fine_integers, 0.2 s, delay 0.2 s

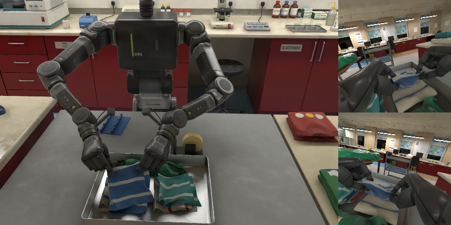R 687 -73 879, 36 53 -77, 90 0 43, 0, tips 15 38 124, 16 54 125, 7 45 64, -10 43 56, -22 41 51. L 687 17 880, 36 -53 -77, -90 0 -43, 0, tips 15 -39 124, 18 -54 125, 7 -45 63, -10 -43 56, -22 -42 51. Base. Camera 1395 132 1520, -86 -2 -51, -2 100 0
68724,-7345,87873,-18982,-21637,-10366,0,1519,3793,12401,1636,5368,12517,674,4471,6384,-984,4331,5605,-2162,4133,5143,68698,1680,88025,19069,-21569,10376,0,1526,-3893,12374,1791,-5392,12491,669,-4463,6280,-1000,-4250,5613,-2170,-4182,5108,0,0,0

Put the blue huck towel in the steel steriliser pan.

68396,-7449,87702,-19052,-21549,-10062,0,1551,4518,12181,1725,4733,12302,673,4470,6394,-1007,4266,5675,-2188,4121,5174,68365,1580,87772,19005,-21580,10078,0,1672,-5395,11818,1931,-3939,11874,667,-4465,6273,-1009,-4211,5621,-2096,-4099,5174,-6,21,1
